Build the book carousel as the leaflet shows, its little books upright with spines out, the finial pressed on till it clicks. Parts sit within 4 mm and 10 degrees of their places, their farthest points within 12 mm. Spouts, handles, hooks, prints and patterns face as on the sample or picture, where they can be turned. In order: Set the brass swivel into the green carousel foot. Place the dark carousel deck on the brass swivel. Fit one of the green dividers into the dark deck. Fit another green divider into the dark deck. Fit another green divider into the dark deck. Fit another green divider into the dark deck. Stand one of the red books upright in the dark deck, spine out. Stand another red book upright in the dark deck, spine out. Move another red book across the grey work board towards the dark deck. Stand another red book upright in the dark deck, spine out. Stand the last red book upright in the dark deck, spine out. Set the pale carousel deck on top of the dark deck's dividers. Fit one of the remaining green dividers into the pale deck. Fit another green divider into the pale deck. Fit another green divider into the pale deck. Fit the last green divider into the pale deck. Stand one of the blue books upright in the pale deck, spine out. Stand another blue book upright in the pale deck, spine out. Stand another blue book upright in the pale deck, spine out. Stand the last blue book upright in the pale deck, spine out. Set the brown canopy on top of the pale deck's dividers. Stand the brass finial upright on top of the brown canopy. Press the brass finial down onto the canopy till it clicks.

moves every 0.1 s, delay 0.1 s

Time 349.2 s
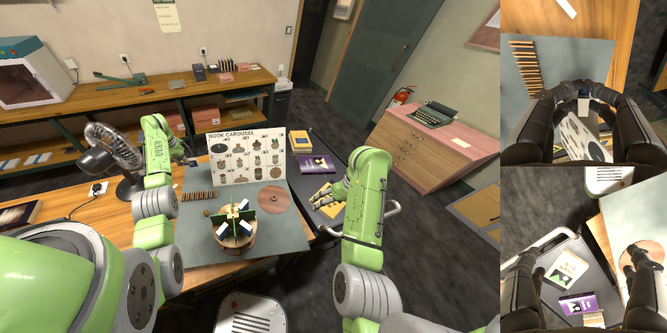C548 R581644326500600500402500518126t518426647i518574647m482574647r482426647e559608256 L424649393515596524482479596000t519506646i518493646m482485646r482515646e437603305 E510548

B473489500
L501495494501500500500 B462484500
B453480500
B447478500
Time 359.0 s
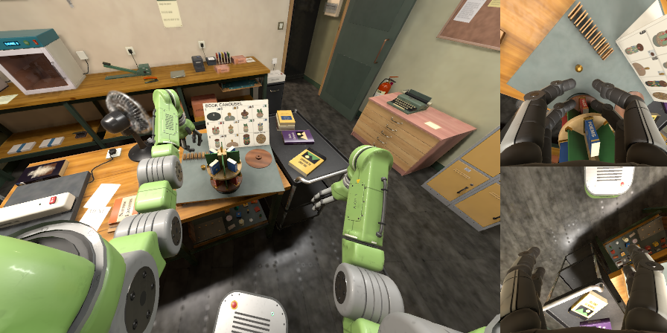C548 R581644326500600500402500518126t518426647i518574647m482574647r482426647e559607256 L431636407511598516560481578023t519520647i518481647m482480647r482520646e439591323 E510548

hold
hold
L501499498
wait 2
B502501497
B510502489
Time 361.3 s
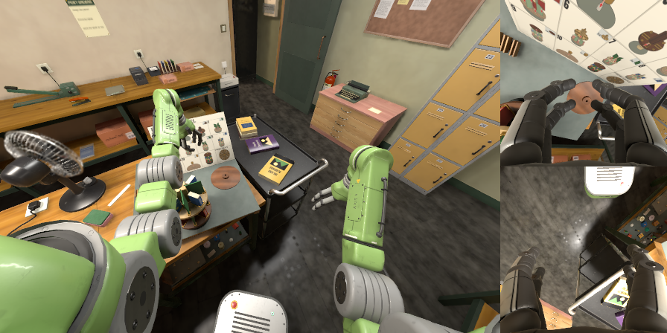C548 R581643326500600500402500518126t518426647i518574647m482574647r482426647e559607257 L431636408511598516560481578023t519520647i518481647m482480647r482520646e440591324 E510548

hold
hold
hold
L509504494t500501500i500499500m500499500r500501500
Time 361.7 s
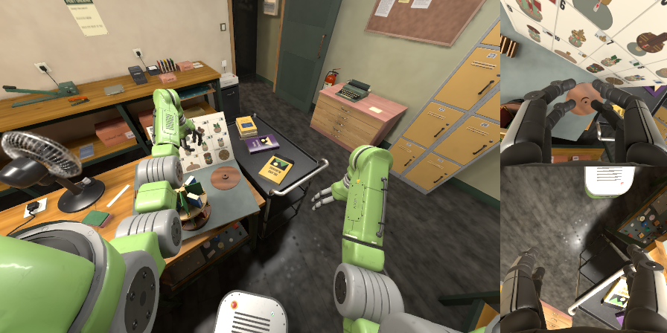C548 R581644325500600500402500518126t518426647i518574647m482574647r482426647e559607256 L431636407511598516560481578023t519520647i518481647m482480647r482520646e439591322 E510548

L519512492t500507500i500493500m500493500r500506500
L531520489499500502500t500509500i500491500m500491500r500509500
L539524486498499505500
L545525484497498506500
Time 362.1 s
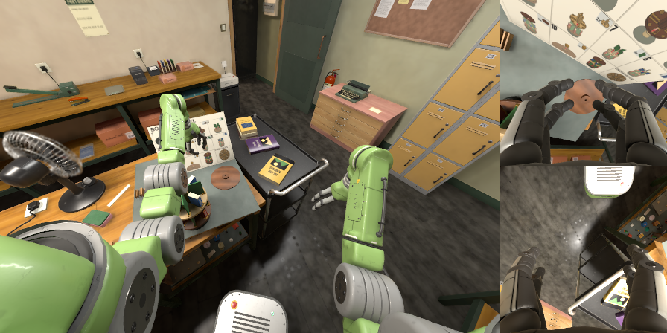C548 R581644326500600500402500518126t518426647i518574647m482574647r482426647e559607256 L440642404509598515560483578037t519527647i518474647m482474647r482526647e447599319 E510548

L546525483497498507500
L543529483496499507500
L538535485496499507500
L530539489497499506500
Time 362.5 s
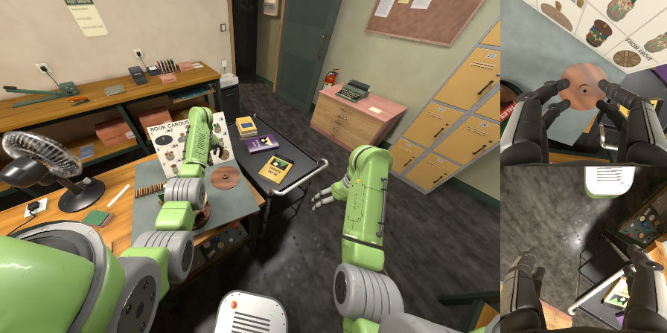C548 R581644326500600500402500518126t518426647i518574647m482574647r482426647e559607256 L458654398498599510560493580041t519529647i518472647m482471647r482529647e458607315 E510548

L522541493498499505500
L513535496498499503500
L506527497
L502517498
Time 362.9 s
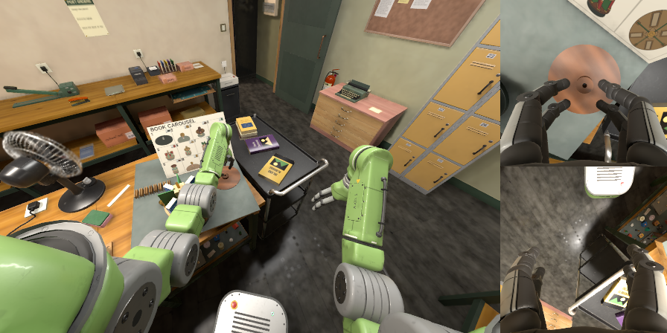C548 R581644326500600500402500518126t518426647i518574647m482574647r482426647e559607256 L467670395491599506559500581041t519529647i518472647m482471647r482529647e462612314 E510548

L500511497
L500504498
hold
hold
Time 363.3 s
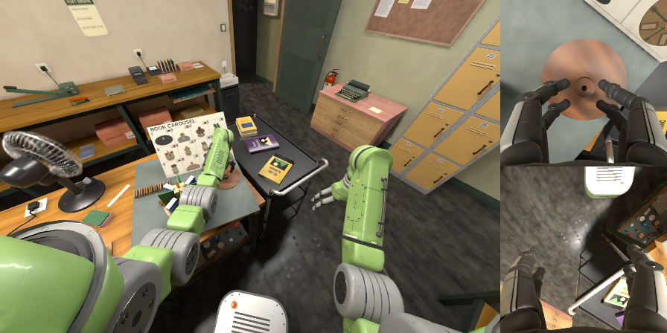C548 R581644326500600500402500518126t518426647i518574647m482574647r482426647e559607256 L467675395492599507559500581041t519529647i518472647m482471647r482529647e462613314 E510548

hold
hold
L499499499
L498497500
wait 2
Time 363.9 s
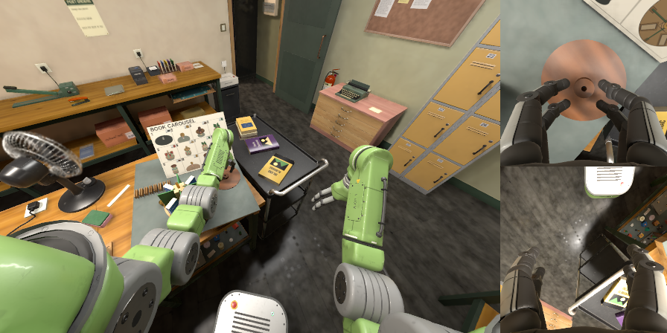C548 R581644326500600500402500518126t518426647i518574647m482574647r482426647e559607256 L467674395492599507559500581041t519529647i518472647m482471647r482529647e462613314 E510548

hold
L500503499
L500506499
L500509499
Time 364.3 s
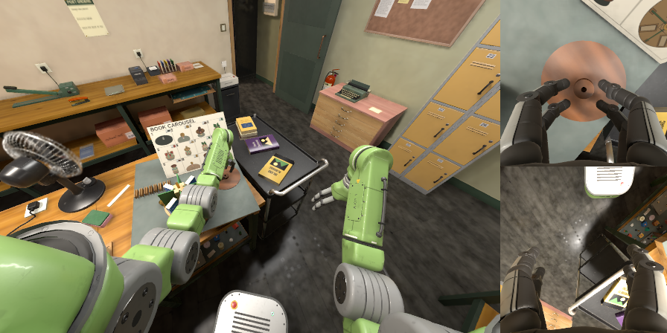C548 R581644326500600500402500518126t518426647i518574647m482574647r482426647e559607256 L467675395492599506559500581041t519529647i518472647m482471647r482529647e462613314 E510548

L500510500
L500511499
L500509499
L500505498
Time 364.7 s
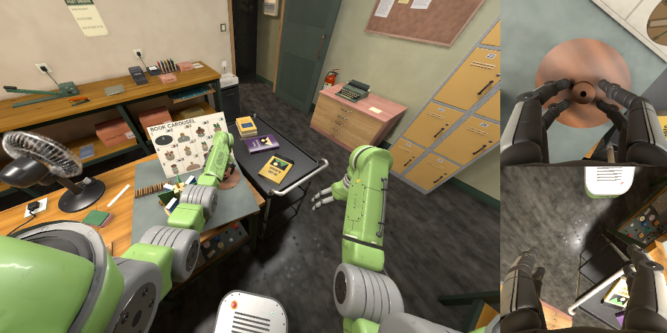C548 R581644326500600500402500518126t518426647i518574647m482574647r482426647e559607256 L467681396492599506559500581041t519529647i518472647m482471647r482529647e462613315 E510548

hold
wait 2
Lt500495500i500506500m500505500r500495500
hold
Lt500495500
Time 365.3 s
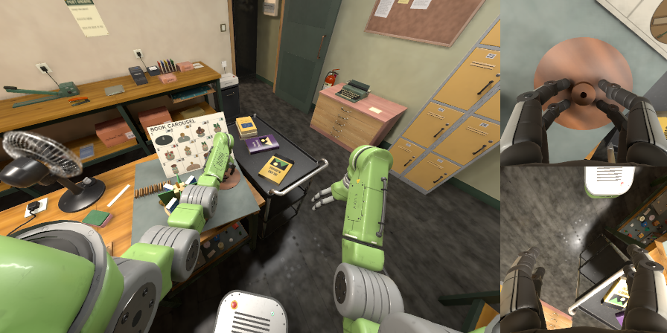C548 R581644326500600500402500518126t518426647i518574647m482574647r482426647e559607256 L467681396492599506559500581037t519527647i518474647m482472646r482527646e462614315 E510548

Lt500495500i500506500m500505500r500495500
Lt500495500i500506500r500495500
Lt500495500i500506500m500504500
Lt500500499i500506500m500499500r500501500
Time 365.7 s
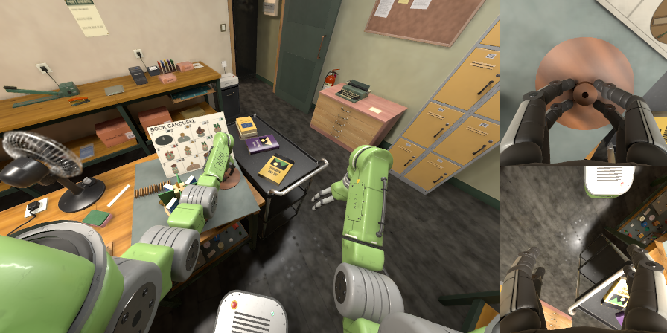C548 R581644326500600500402500518126t518426647i518574647m482574647r482426647e559607257 L467681396492599506559500581024t519521647i518481647m482476646r482522647e462614315 E510548

Lt500501500i500506500m500499500r500502500
Lt500499499i500501499m500500501r500499500
L499500499t500492498i500508497m500508498r500490498
Lt500485495i500516493m500517495r500481494
